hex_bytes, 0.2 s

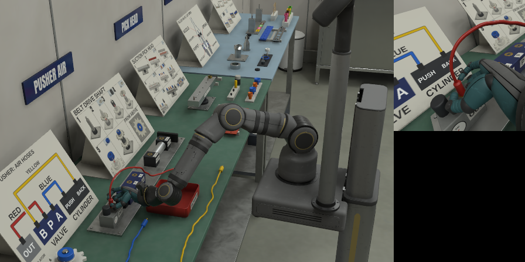R -305 993 1486, -87 38 -31, -33 0 94, 17, tips 15 19 90, 18 59 92, 5 37 56. Camera 1058, -1 44 90, 100 2 0

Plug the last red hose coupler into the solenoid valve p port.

7FE8027F0800800800CEB8008008007E87F17F780080B829
